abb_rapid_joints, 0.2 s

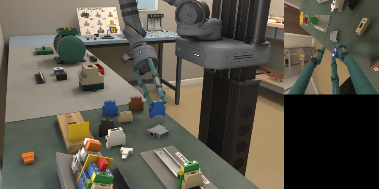R joints -38 84 50 143 43 47 3, 342 160 87, 1 76 -65, 86 -33 -38, 47. Torso joints 760. Base. Camera 756 975 437, -37 -86 -35, -92 40 1
MoveAbsJ [-37.8,83.6,50.3,143.0,42.6,47.4,3.2], vmax, fine, tool0;
g_MoveTo 47.1;
Set_torso [760.5];
Set_base [0.0,0.0,0.0];

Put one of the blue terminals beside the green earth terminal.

MoveAbsJ [-42.6,81.8,47.2,144.2,47.2,50.3,3.6], vmax, fine, tool0;
g_MoveTo 33.2;
Set_base [0.0,0.1,0.0];
